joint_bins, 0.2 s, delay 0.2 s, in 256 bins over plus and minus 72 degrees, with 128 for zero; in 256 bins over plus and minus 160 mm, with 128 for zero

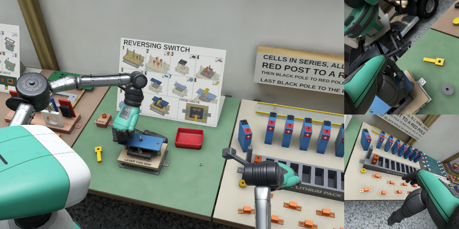R joints 73 65 -39 109 -113 89 -147, 535 -309 1069, 0 0 -100, 100 0 0, 96, tips 15 -12 123, 21 106 124, 4 106 125, -13 107 122, -28 104 102. L joints 114 40 -115 76 132 -105 -133, 473 231 948, 0 1 -100, 97 25 0, 0, tips 17 -35 106, 19 -55 108, 7 -44 65, -10 -41 59, -21 -40 53. Torso joints 226. Base. Camera -41 -550 1926, 50 52 -69, 68 -73 -5

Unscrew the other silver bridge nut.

127 128 128 128 128 127 128 255 128 128 128 128 128 128 128 128 128 128 128 128 128 128 128 131 141 126 140 131 150 160 0 128 128 128 128 128 128 128 128 128 128 127 127 128 128 128 130 128 128 128
